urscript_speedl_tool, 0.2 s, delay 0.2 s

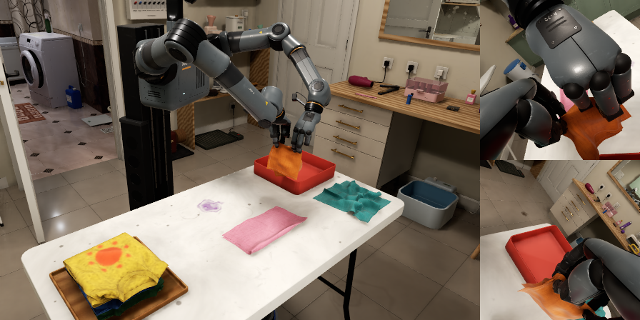R 157 522 1240, 8 100 -4, 44 0 90, 0, tips 17 45 121, 25 59 124, 6 56 124, -14 42 57. L 231 520 1206, -4 100 2, 43 0 90, 0, tips 18 -44 120, 25 -60 124, 6 -59 123, -14 -43 56. Base. Camera 735, 2 43 90, 100 -4 0

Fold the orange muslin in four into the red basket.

speedl(in_tool([0.000, 0.000, 0.000, 0.00, 0.00, 0.00]), a=5) # right
rq_move(254) # right
set_thumb([0.000, 0.000, 0.000]) # right
set_index([0.000, 0.000, 0.000]) # right
set_middle([0.000, 0.000, 0.000]) # right
set_ring([0.000, 0.000, 0.000]) # right
speedl(in_tool([0.000, 0.000, 0.000, 0.00, 0.00, 0.00]), a=5) # left
rq_move(255) # left
set_thumb([0.000, 0.000, 0.000]) # left
set_index([0.000, 0.000, 0.000]) # left
set_middle([0.000, 0.000, 0.000]) # left
set_ring([0.000, 0.000, 0.000]) # left
set_base([-0.001, 0.000, -0.01])
